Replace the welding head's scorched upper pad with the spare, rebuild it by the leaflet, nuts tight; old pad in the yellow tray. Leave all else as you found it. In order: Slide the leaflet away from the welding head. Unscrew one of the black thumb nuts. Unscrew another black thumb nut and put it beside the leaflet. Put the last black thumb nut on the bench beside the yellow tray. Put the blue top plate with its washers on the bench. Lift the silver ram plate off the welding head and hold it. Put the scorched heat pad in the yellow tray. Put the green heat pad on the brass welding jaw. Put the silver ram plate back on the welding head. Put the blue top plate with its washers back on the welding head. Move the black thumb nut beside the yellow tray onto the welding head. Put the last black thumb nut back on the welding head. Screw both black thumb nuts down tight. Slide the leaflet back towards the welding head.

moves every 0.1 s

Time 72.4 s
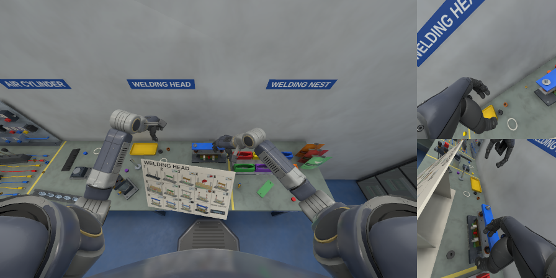C555 R518661339500600500420500560055t515512624i524582626m506582625r490540566l479539559e588623266 L439638353500600500499500400052t515487624i524420626m507420625r490460566l479461560e410622263 E500554

R489501510500518500500
R489501510501519500500
R488500510501519500500
R488500510500519500500
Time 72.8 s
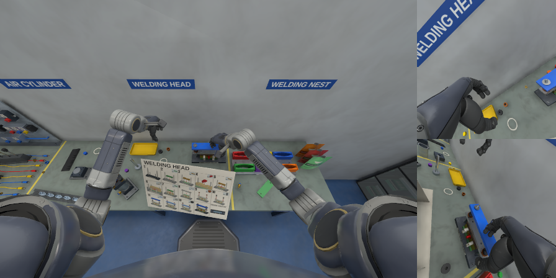C555 R512662344500600500440500580055t515512624i524582626m506582625r490540566l479539559e582625268 L439638353500600500499500400052t515487624i524420626m507420625r490460566l479461560e410622263 E500554

R489501511500519500500
R489501511501519500500
R489501510501519500500
R488500510500519500500
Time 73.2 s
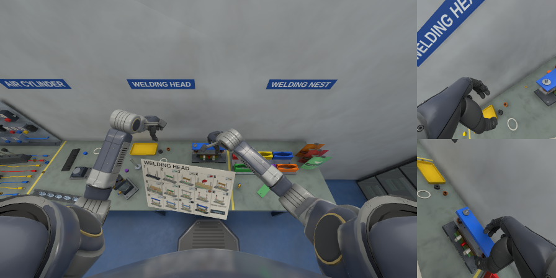C555 R507662350500600500466500594055t515512624i524582626m506582625r490540566l479539559e575626272 L439638353500600500499500400052t515487624i524420626m507420625r490460566l479461560e410622263 E500554

R489500510500519500500
R489501511501519500500
R489501510501518500500e485493519
R491500508500515500500
